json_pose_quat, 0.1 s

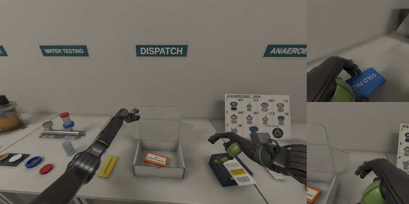R 452 -128 993, 12 59 -80, 99 -2 13, 67, tips 15 6 125, 24 88 126, 7 88 125, -10 40 66, -21 39 60. L 658 185 861, -9 -65 -75, -98 21 -6, 54, tips 15 -16 124, 24 -84 125, 6 -85 126, -10 -43 56, -22 -42 51. Base. Camera 111 24 1342, 86 24 -44, 27 -96 0
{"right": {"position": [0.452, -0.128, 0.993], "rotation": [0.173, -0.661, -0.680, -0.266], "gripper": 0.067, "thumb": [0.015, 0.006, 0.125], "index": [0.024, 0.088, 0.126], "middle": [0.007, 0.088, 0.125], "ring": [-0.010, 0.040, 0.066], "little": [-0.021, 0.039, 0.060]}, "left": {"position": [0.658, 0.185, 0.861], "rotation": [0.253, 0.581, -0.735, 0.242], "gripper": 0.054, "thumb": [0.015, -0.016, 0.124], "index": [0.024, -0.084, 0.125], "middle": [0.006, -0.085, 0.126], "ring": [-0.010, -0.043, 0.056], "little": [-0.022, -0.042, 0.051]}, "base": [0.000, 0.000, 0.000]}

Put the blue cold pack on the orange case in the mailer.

{"right": {"index": [0.024, 0.087, 0.126], "ring": [-0.010, 0.040, 0.065]}, "left": {"position": [0.657, 0.186, 0.863], "rotation": [0.253, 0.581, -0.735, 0.243], "gripper": 0.039, "thumb": [0.016, -0.033, 0.121], "index": [0.023, -0.078, 0.125], "middle": [0.006, -0.073, 0.124], "ring": [-0.010, -0.044, 0.056], "little": [-0.021, -0.042, 0.051]}}
